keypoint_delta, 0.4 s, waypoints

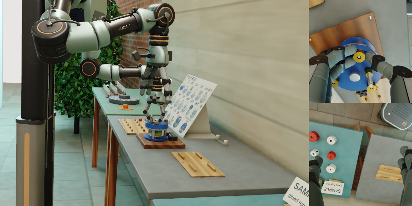R 17 170 1107, 3 100 0, -47 1 88, 126, tips 0 -75 146, 12 74 147, -12 74 147. L 26 394 1732, 0 100 0, -99 0 14, 14, tips 0 16 145, 12 -15 146, -12 -15 146. Base. Camera 519, 1 18 98, 100 -7 0

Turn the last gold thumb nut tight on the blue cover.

R500500499t500500500i500500500m500500500 L500500499494501501505501500t500502500i500497500m500498500 B500500500
